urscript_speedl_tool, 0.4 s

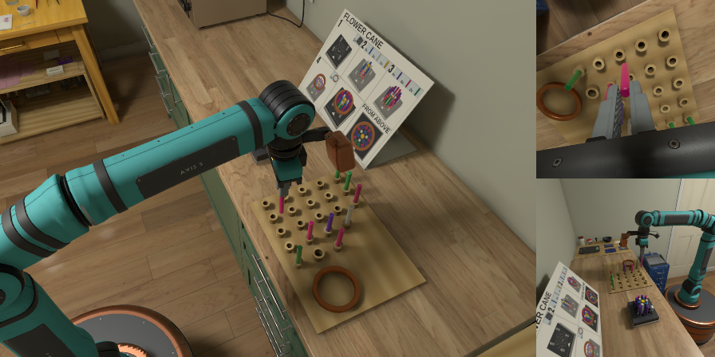R 31 677 536, 0 100 0, -24 0 97, 11. Camera 861, 0 77 64, 100 0 0

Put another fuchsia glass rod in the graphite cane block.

speedl(in_tool([-0.058, 0.228, -0.029, 0.00, 0.01, 0.00]), a=5)
rq_move(255)
